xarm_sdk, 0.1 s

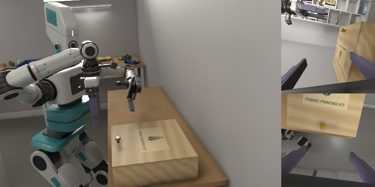R 415 -304 258, 0 0 -100, 49 -87 0, 128. L 435 33 213, 47 -88 -7, -31 -9 -95, 128. Base. Camera 915 -1036 642, -37 87 -33, 93 37 -5
right.set_servo_cartesian([415.3, -303.8, 258.1, -179.8, -0.1, 29.3])
right.set_gripper_position(850)
left.set_servo_cartesian([434.9, 33.2, 213.0, -94.1, -18.3, -150.5])
left.set_gripper_position(850)
base.move(0.0, 0.0, 0.0)

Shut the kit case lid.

finish()
